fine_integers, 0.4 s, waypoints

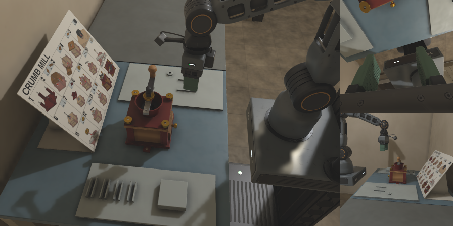R 394 47 265, 0 0 -100, -15 -99 0, 60. Base. Camera 399 614 782, 7 -64 -77, -99 -12 2
39402,4683,26517,31291,-2345,-45,5985,0,0,0

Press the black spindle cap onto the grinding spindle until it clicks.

done
